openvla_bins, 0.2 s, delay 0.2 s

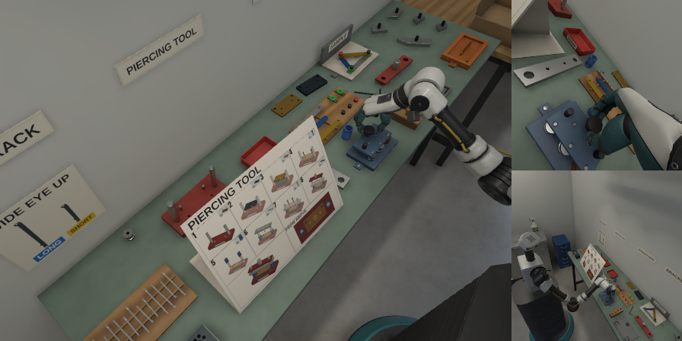R 351 -127 1112, 3 58 82, -94 -25 21, 26, tips 15 26 124, 24 67 125, 6 68 125, -10 40 58, -22 41 52. Base. Camera 917, -2 -58 -82

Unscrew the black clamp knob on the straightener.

127 127 128 128 103 94 66 128 119 130 129 133 129 128 134 129 127 128 128 128 128 128 128 128 128
